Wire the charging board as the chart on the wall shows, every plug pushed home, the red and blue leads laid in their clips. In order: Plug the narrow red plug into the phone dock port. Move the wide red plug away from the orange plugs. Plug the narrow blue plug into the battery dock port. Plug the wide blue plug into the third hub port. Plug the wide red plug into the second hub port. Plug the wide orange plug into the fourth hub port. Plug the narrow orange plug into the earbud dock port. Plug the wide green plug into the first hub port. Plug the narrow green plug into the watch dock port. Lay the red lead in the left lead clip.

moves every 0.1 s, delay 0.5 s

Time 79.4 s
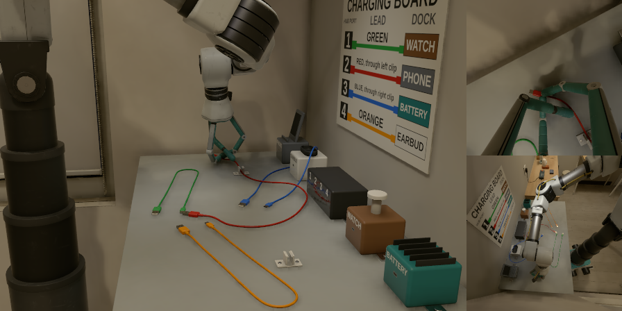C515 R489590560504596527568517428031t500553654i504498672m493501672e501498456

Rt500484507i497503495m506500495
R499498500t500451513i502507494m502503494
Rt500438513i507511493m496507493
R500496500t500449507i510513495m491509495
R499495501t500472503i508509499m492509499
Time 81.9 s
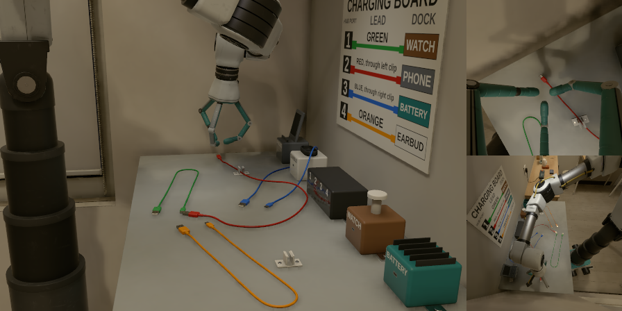C515 R488580559489598513567517428022t500483668i515509668m485509667e503493462

R500500508504516504500t500502500i498499500m501499500
R500500511506521505500
R499500511506521504500m499501501
R499500508505516503500
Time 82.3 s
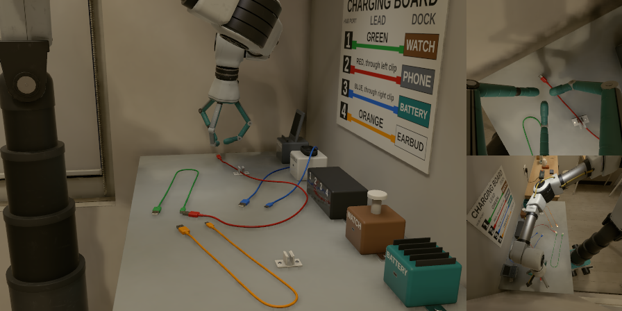C515 R488580559489598513567517428022t500483668i515509668m485509667e503493462

R499499505503510501500
hold
hold
hold
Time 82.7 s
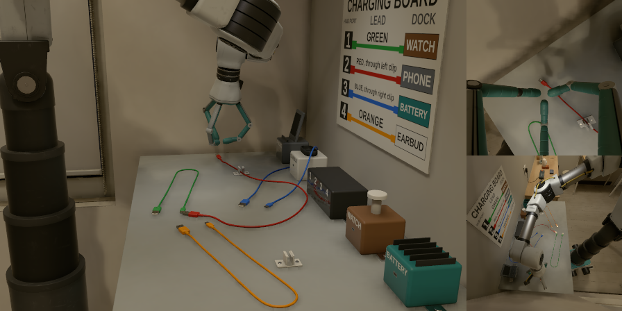C515 R488580562487597519555523419016t500486667i512507667m487507667e502494460

Rt500507506
R499499500
Rt500507505
Rt500507505
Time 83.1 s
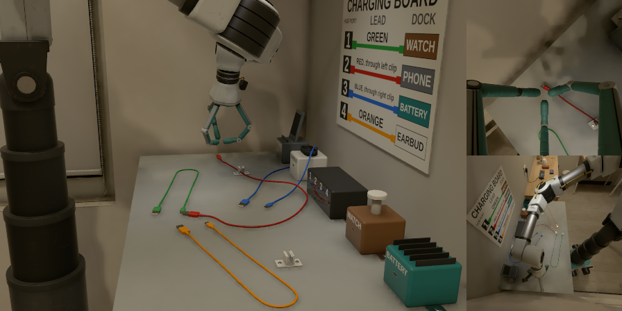C515 R488580564488596525541528413016t500485668i512507668m487508667e502496458

Rt500507505
Rt500507505
Rt500510502
Rt500512499
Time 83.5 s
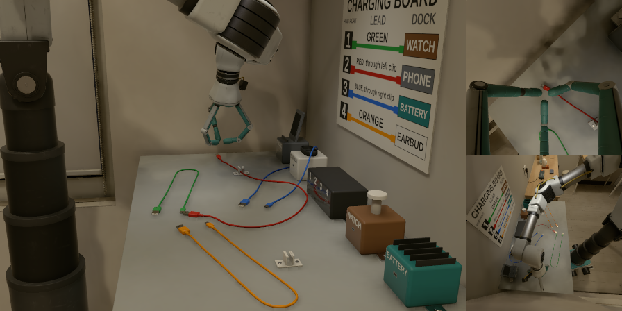C515 R488580564488596525541528413013t500491673i512507668m487508667e501496458

Rt500514497
Rt500515495
Rt500515494
Rt500515493
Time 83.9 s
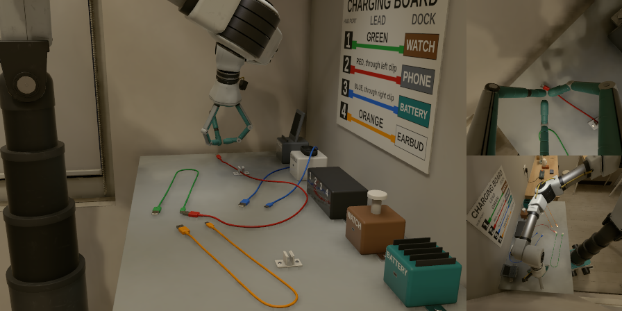C515 R488580564488596525541528413007t500499679i512507668m487508667e502496458

Rt500514492
Rt500514492
R499502500t500514492
R499505500t500513491
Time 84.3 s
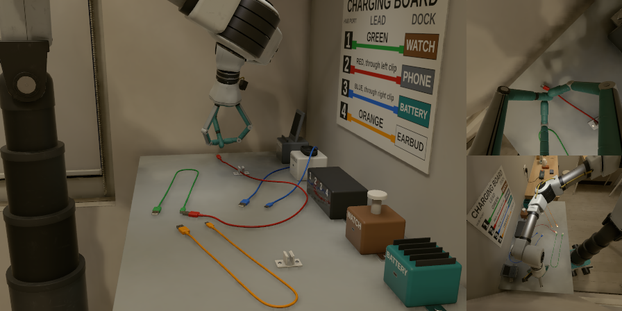C515 R488580564488596525541528413017t500516677i512507668m487508667e502496458

R498510500500499500500t500513490
R498514500t500509493
R499517500500498500500
R499518500
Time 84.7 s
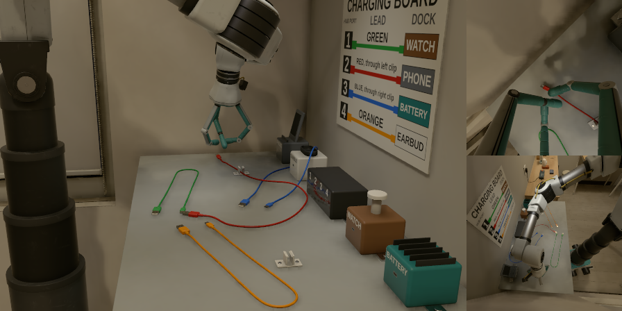C515 R488580564488596525541528413030t500535667i513507668m487508667e502496458

R499518500
R498517500
R499513500
R499509501
